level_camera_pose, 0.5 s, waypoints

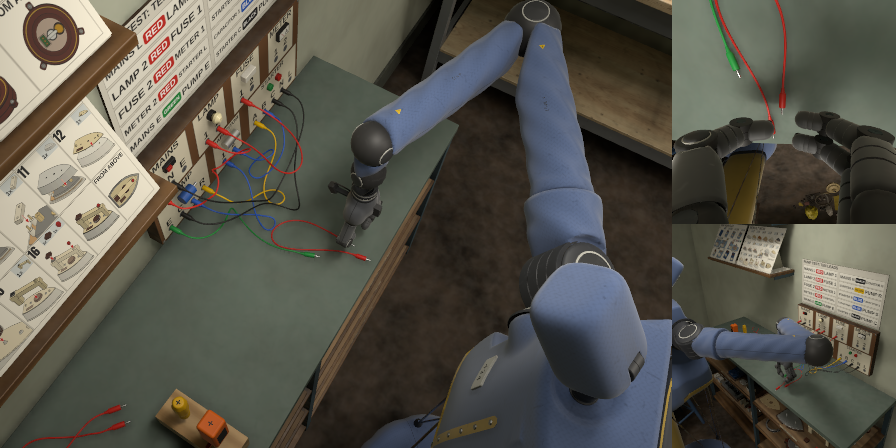R 152 1412 760, -1 100 -1, 51 1 86, 22, tips 0 -23 159, 15 22 160, -15 21 160. Base. Camera 1489, 6 87 48, 100 -7 0
R538853440499600499551501586022t500500500i500500500m500500500 B500500500

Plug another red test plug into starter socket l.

R538857440499600499550501586023
